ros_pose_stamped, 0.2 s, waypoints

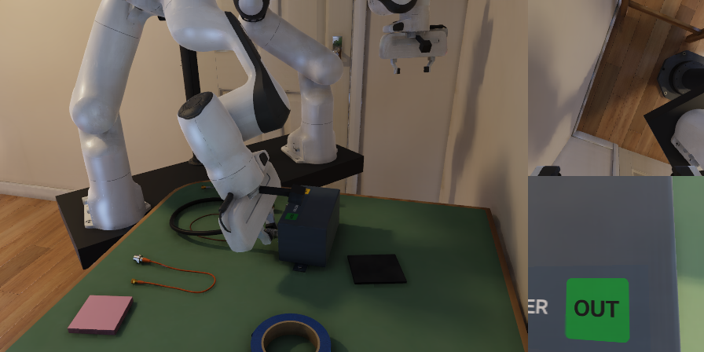R 595 -189 45, 20 34 -92, 63 -76 -15, 19. L 300 537 206, 14 -8 -99, -49 -87 0, 80. Camera 1194 -554 495, -77 47 -43, 53 84 -4
right_pose: {position: {x: 0.5953, y: -0.1886, z: 0.0448}, orientation: {x: -0.926, y: -0.317, z: -0.155, w: 0.133}}
right_gripper: {position: 0.0193}
left_pose: {position: {x: 0.3002, y: 0.5366, z: 0.2056}, orientation: {x: 0.964, y: -0.253, z: 0.076, w: 0.021}}
left_gripper: {position: 0.0800}

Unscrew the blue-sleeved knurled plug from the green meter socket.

right_pose: {position: {x: 0.5954, y: -0.1882, z: 0.0431}, orientation: {x: -0.909, y: -0.354, z: -0.216, w: -0.042}}
right_gripper: {position: 0.0003}
left_pose: {position: {x: 0.3005, y: 0.5364, z: 0.2055}, orientation: {x: 0.964, y: -0.253, z: 0.077, w: 0.021}}
